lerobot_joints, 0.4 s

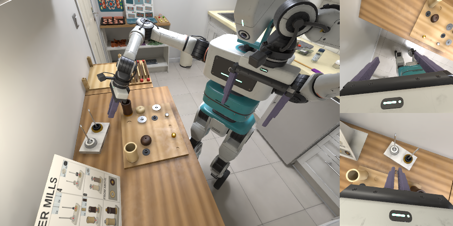R joints 117 54 -120 99 -100 69 67, 575 -350 169, 40 -16 -90, -37 -93 0, 12. L joints 145 34 -106 102 137 -98 65, 345 140 382, 0 0 -100, 0 -100 0, 128. Torso joints 393. Base. Camera 774 202 719, -53 -46 -71, -69 73 4
{"right_j1.pos": 116.7, "right_j2.pos": 53.9, "right_j3.pos": -119.6, "right_j4.pos": 98.5, "right_j5.pos": -99.7, "right_j6.pos": 69.4, "right_j7.pos": 67.3, "right_grip.pos": 9, "left_j1.pos": 145.1, "left_j2.pos": 34.4, "left_j3.pos": -105.7, "left_j4.pos": 102.0, "left_j5.pos": 136.9, "left_j6.pos": -98.2, "left_j7.pos": 64.7, "left_grip.pos": 100, "t1.pos": 392.6, "forward.pos": 0.0, "left.pos": 0.0, "turn_left.pos": 0.0}

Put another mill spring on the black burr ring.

{"right_j1.pos": 116.3, "right_j2.pos": 52.4, "right_j3.pos": -118.3, "right_j4.pos": 81.5, "right_j5.pos": -95.5, "right_j6.pos": 71.0, "right_j7.pos": 58.1, "right_grip.pos": 0, "left_j1.pos": 145.0, "left_j2.pos": 34.4, "left_j3.pos": -105.7, "left_j4.pos": 102.2, "left_j5.pos": 136.8, "left_j6.pos": -98.1, "left_j7.pos": 64.8, "left_grip.pos": 100, "t1.pos": 393.9, "forward.pos": -0.1, "left.pos": 0.0, "turn_left.pos": 0.0}
